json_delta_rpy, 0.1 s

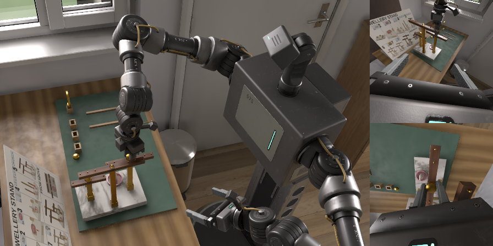R 507 -179 244, 0 0 -100, -15 99 0, 25. L 416 141 357, 33 -83 -46, -94 -30 -13, 110. Base. Camera 885 645 1503, -38 -53 -76, -87 49 9

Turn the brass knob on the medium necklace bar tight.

{"right": {"grip": 0.36}}
